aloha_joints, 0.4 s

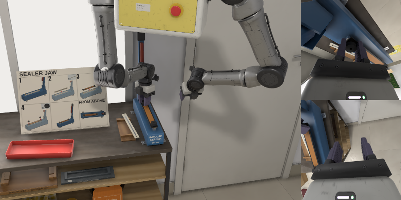R joints 12 34 -77 104 -12 -52 -120, 297 -80 172, 51 28 -81, 49 -87 0, 53. L joints -12 -4 -11 88 -6 -78 161, 295 136 103, 0 0 -100, -52 -86 0, 27. Torso joints 691. Base. Camera -1198 -265 979, 85 21 -49, 26 -97 3
[-0.210, -0.067, -0.198, 1.544, -0.109, -1.353, 2.805, 0.28, 0.205, 0.593, -1.352, 1.822, -0.215, -0.900, -2.102, 0.56, 0.691, 0.000, 0.000, 0.000]

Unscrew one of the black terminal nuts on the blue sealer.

[-0.206, -0.075, -0.194, 1.539, -0.115, -1.353, 2.816, 0.44, 0.206, 0.594, -1.352, 1.822, -0.215, -0.900, -2.103, 0.56, 0.691, 0.000, 0.000, 0.000]
